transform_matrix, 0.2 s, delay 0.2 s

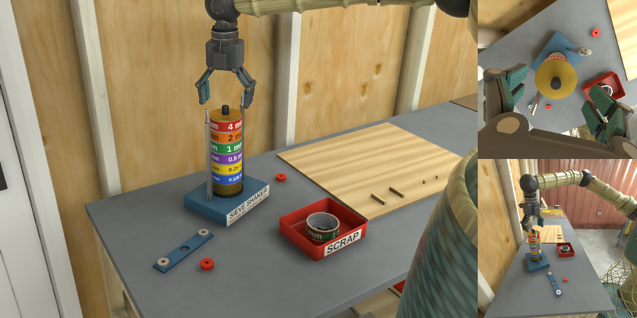R 877 -25 301, 0 0 -100, -67 -74 0, 98. Camera -89 432 718, 78 -40 -48, -46 -89 0
matrix: 0.743 -0.669 0.002 0.877 -0.669 -0.743 -0.002 -0.025 0.003 0.000 -1.000 0.301; gripper: 0.098

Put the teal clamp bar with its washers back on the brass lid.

matrix: 0.725 -0.689 0.003 0.827 -0.689 -0.725 -0.003 -0.049 0.004 0.000 -1.000 0.309
